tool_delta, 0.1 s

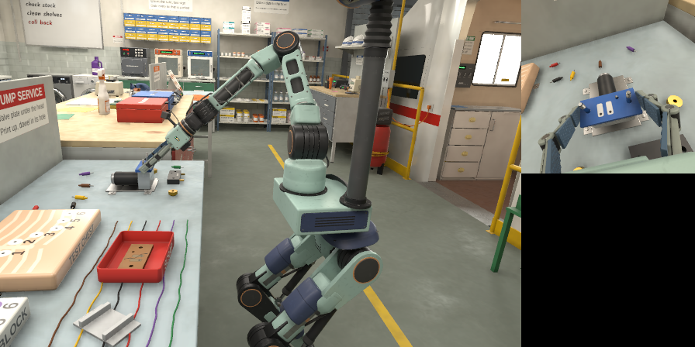R -383 372 1212, -73 68 -10, -14 0 99, 111. Base. Camera 455, 1 31 95, 100 -5 0

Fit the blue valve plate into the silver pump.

R500500500500500500515 B500500500
